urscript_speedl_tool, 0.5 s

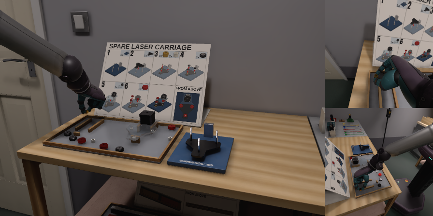R -280 337 962, -33 90 28, 65 0 76, 2, tips 15 33 124, 16 58 125, 6 43 68, -10 41 61, -21 40 54. Camera 388, -1 33 94, 100 2 0

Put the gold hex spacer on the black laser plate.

speedl(in_tool([-0.012, -0.001, -0.036, -0.01, 0.00, 0.03]), a=5)
rq_move(255)
set_thumb([0.000, 0.000, 0.000])
set_index([0.000, 0.000, 0.000])
set_middle([0.000, 0.000, 0.000])
set_ring([0.000, 0.000, 0.000])
set_little([0.000, 0.000, 0.000])
